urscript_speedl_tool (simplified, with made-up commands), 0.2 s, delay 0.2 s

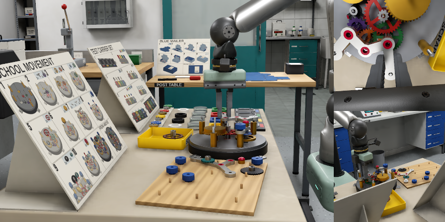R 153 252 1239, 0 100 0, -100 0 2, 13. Base. Camera 337, 0 19 98, 100 2 0

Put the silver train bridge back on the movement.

speedl(in_tool([-0.001, 0.002, 0.004, 0.00, 0.00, 0.00]), a=5)
rq_move(255)
set_base([0.000, 0.000, 0.00])
